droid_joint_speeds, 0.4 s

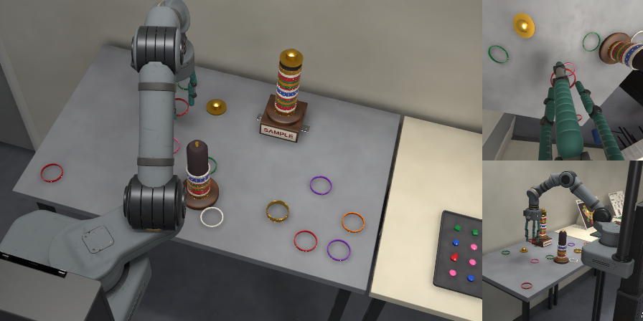R joints 39 -55 44 81 -17 64 24, 604 25 144, 1 1 -100, -42 -91 -1, 59. Torso joints 783. Base. Camera -396 -417 1388, 57 15 -81, 29 -96 3

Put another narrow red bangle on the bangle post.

[0.33, -0.24, -0.65, 0.55, -0.04, 0.12, -0.14, 0.57, 0.000, 0.000, 0.000, 0.000]
